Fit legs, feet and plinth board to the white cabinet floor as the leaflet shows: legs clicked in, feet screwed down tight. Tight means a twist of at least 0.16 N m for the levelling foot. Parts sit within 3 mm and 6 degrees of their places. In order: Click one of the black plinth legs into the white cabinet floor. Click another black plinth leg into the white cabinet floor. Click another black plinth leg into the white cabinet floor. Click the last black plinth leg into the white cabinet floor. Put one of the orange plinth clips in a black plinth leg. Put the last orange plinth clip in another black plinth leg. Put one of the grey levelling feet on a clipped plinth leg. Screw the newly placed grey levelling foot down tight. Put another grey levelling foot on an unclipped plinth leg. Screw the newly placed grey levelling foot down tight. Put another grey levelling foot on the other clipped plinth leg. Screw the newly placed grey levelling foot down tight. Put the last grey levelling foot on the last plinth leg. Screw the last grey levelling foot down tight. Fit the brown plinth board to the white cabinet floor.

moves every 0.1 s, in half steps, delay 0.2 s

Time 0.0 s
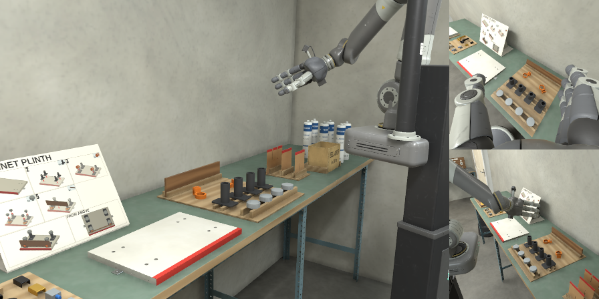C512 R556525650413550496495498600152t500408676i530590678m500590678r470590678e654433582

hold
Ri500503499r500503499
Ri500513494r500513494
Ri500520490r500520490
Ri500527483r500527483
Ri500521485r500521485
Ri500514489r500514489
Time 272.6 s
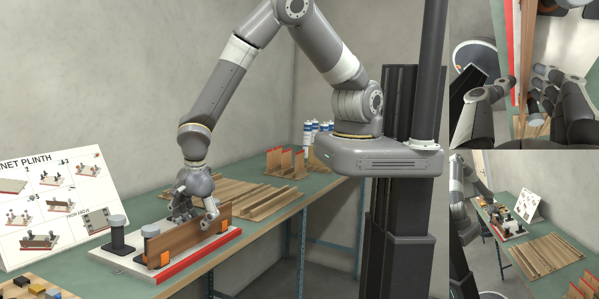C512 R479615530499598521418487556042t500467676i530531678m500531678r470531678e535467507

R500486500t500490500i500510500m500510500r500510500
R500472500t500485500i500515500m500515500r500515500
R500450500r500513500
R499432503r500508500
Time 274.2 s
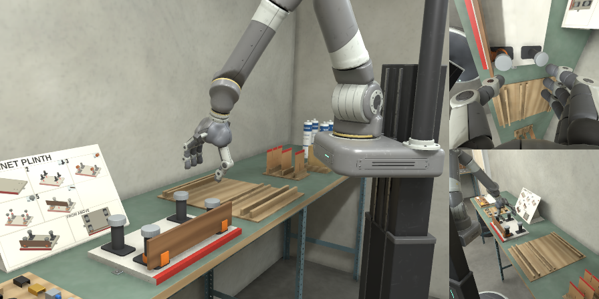C512 R486584575476593529424463553079t500448676i530550678m500550678r470550678e558442530

R509488552503500508500
R504494531503500505500
R502498513
hold
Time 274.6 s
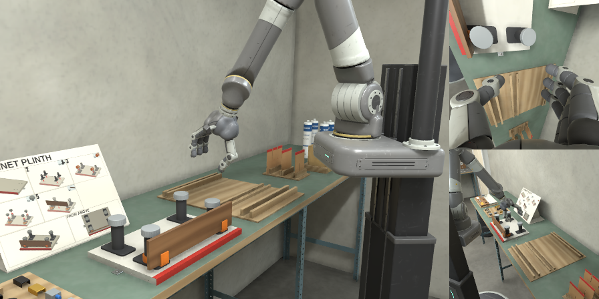C512 R488580590469590532427456553079t500448676i530550678m500550678r470550678e560440536

hold
R498500489499500498500t500505500i500495500m500495500r500495500
R495502475498500497500t500512500i500488500m500488500r500488500
R492506452497500492500t500512500i500488500m500488500r500488500
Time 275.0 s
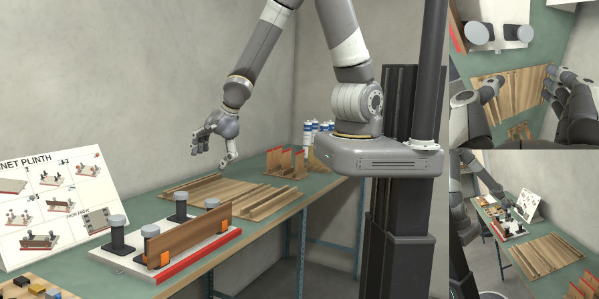C512 R488580591469589533427455552079t500448676i530550678m500550678r470550678e560440535

R490510432495500489500t500512500i500488500m500488500r500488500
R488512414493498486500t500501500i500499500m500499500r500499500
R487514402490498482500t500509498i500495499m500495499r500495499
R485516396490498482500t500503500i500496500m500497500r500496500
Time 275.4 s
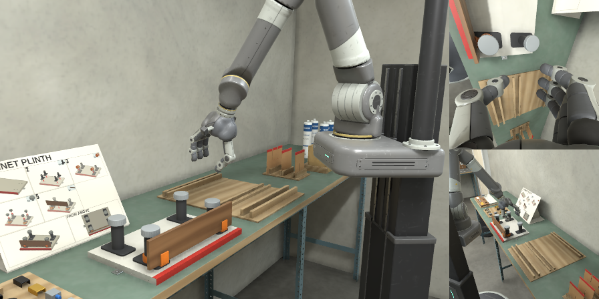C512 R487582578475592530425462553053t500460676i530537678m500537678r470537678e559441530

R484516395492498481500t500504500i500495500m500495500r500495500
R485514396492500481500t500504500i500498500m500498500r500498500
R485516399490500482500t500518495i500491498m500491498r500491498
R483526408490498485500t500504500i500497500m500498500r500497500e469530468
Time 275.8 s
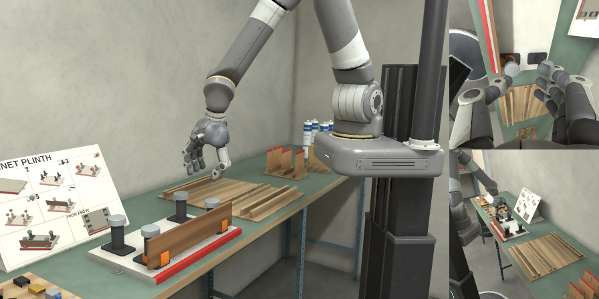C512 R483586555487596524420476554046t500464675i530533678m500533678r470533678e555445523

R484538419492498488500t500513497i500492499m500492499r500492499
R484550438494498492500t500493503i500503501m500503501r500503501
R485554460497500495500
R488544479i500505501
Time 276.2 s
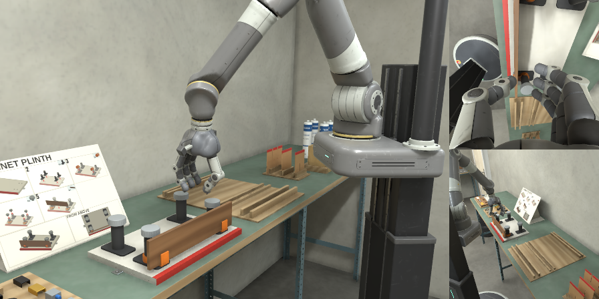C512 R480593535498598519417487555029t500475673i530527677m500527677r470527677e547453515

R493528490
R499512498
hold
R498500501t500499500
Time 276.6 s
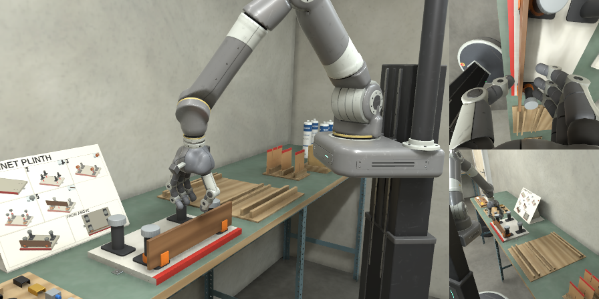C512 R478601531500598518417490555040t500467676i530531678m500531678r470531678e542458512

hold
hold
hold
hold
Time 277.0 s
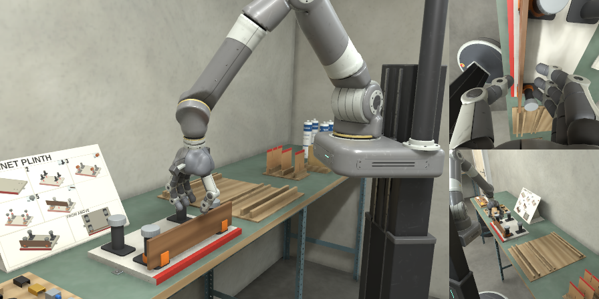C512 R478601531499598518417489555041t500467676i530531678m500531678r470531678e542458512

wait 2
R500514500t500506500i500495500m500496500r500495500
R501530497
R499544498i500495500m500496500
R499550498499498503500t500506500i500495500m500496500r500495500
R499546498t500505500i500495500m500496500r500495500
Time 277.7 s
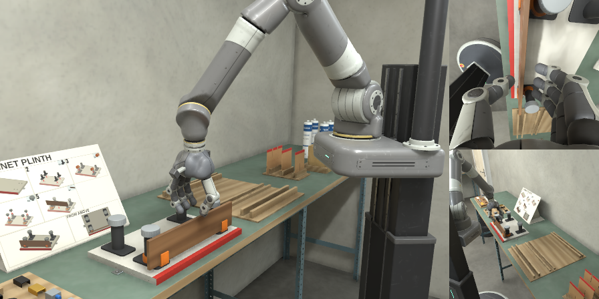C512 R478606530499598518417489555034t500471676i530527678m500528678r470527678e539461511

R500534500500500500500t500505500i500495500m500496500
R500518500t500505500i500495500m500496500r500495500
Rt500505500i500495500m500496500r500495500
Rt500505500i500495500m500496500
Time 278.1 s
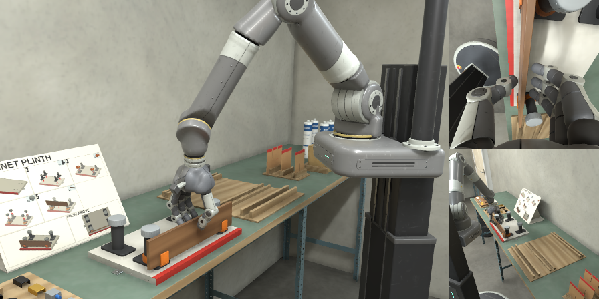C512 R478615530499598518417489555024t500476676i530522678m500524678r470522678e534466509

Rt500505500i500495500m500496500r500495500
Rt500505500i500495500m500496500r500495500
Ri500496500m500496500r500495500
Rt500500499m500496500
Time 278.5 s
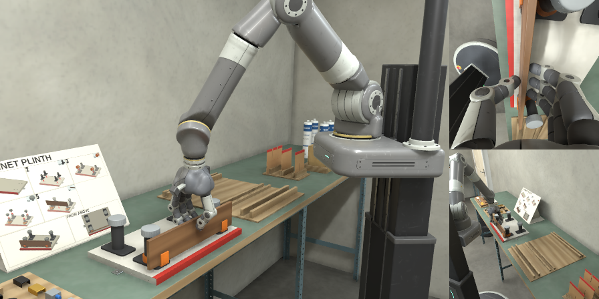C512 R478615530499598518417489554014t500482676i530516678m500519678r470517678e535466509

Rt500499500i500499500m500496500r500499500
Rt500507498i500497499m500499500r500497499
Rt500518493i500492497m500495498r500493497
Rt500526488i500487495m500490496r500488495
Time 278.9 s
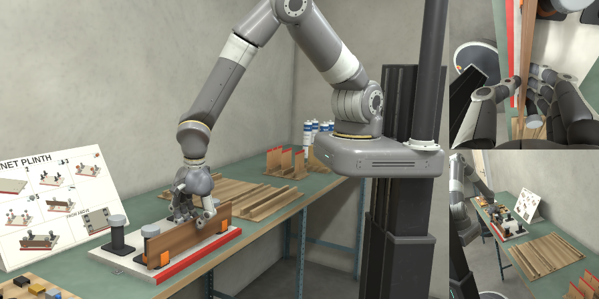C512 R478615530499598518417489554009t500482676i530514678m500514678r470514678e535466509

Rt500521490m500491496
Rt500518492m500492497r500489496
Rt500514494i500490496m500494498r500491497
R502498503t500512495i500491497m500495498r500492497
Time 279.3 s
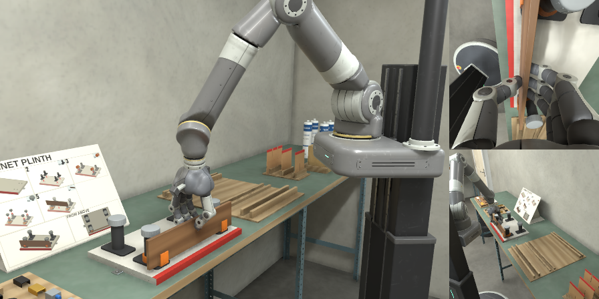C512 R478615530499598518417489554005t500486676i530513678m500514677r470513678e534466509

R503498505t500511495i500492497m500496498
R502502503t500510496r500493498
R501504502t500509496i500493497m500497498
R500504500m500497499r500494498
hold
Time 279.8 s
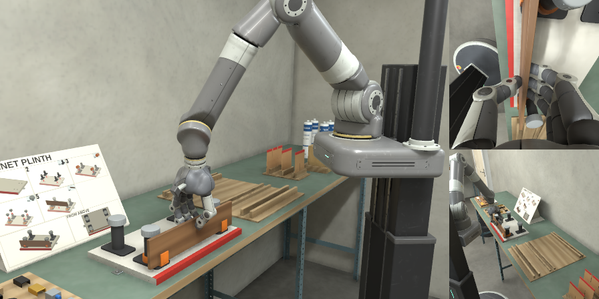C512 R478615531499598518417489554006t500485676i530513678m500514677r470514678e534465510

Rt500511496m500496499r500493498
Rt500512495i500492497r500492497
Rm500495498
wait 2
R500502500t500506498i500496499m500498500r500496499
R500500500t500501500i500499500m500500501r500500501
Rt500498500i500501500m500502500r500502500
Rt500497500i500503500m500503500r500503500
Rt500496499i500504499m500504499r500504499
Rt500492500i500508500m500508500r500508500
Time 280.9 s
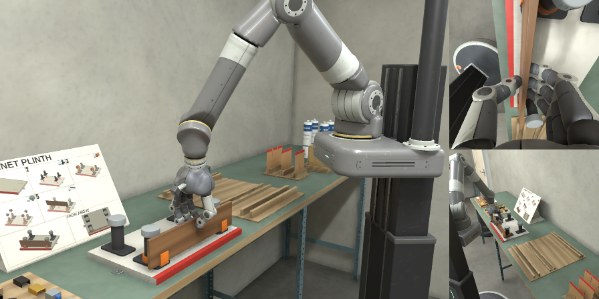C512 R478615531499598518417489554009t500483676i530515679m500515678r470515679e534466510

Rt500484500i500515500m500516501r500515500
Rt500482500i500517500m500517501r500517500
Rm500512500
hold
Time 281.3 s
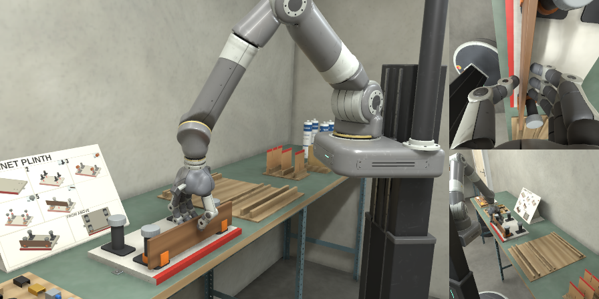C512 R478615531499598518417489554031t500473676i530526678m500527678r470526678e534466510

R500496500t500496500i500504500m500503500r500503500
R500484500t500489500i500510500m500510500r500510500
R501466502t500485500i500515500m500515500r500515500
R501442502
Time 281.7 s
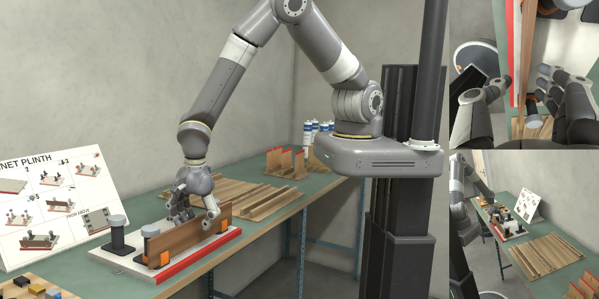C512 R478614531499598518417489554051t500462676i530536678m500536678r470536678e535465510

R503426505
R505420518502500503500t500496500
R508428543506500505500
R512448574507500507500
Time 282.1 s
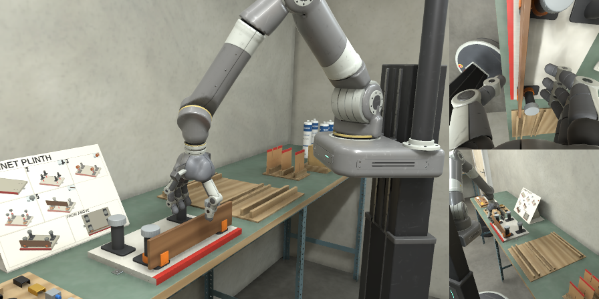C512 R479601532498598518417488554078t500449676i530549678m500550678r470549678e544455514

R516466598511500509500
R520474612512500511500
R522476614513500513500
R521480616513500513500
